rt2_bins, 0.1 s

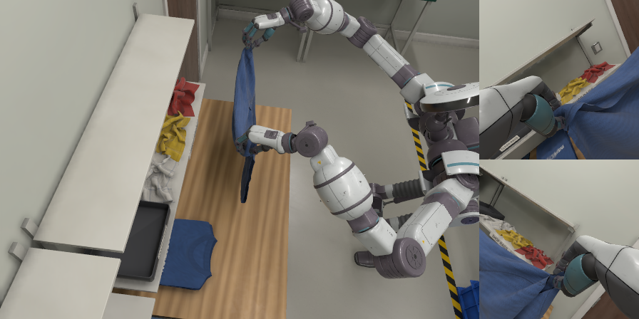R 938 -265 1249, 46 17 -87, 82 31 49, 0, tips 23 49 151, 30 69 154, 6 68 153. L 893 266 1210, 38 -8 -92, -90 18 -39, 3, tips 24 -49 152, 30 -73 155, 6 -72 154. Base. Camera 905 1023 2194, 1 -59 -81, -99 -11 7

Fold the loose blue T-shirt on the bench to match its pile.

0 132 124 135 128 127 128 255 128 128 128 128 128 128 128 128 128 136 130 139 128 125 125 255 128 128 128 128 128 128 128 128 128 128 128 128
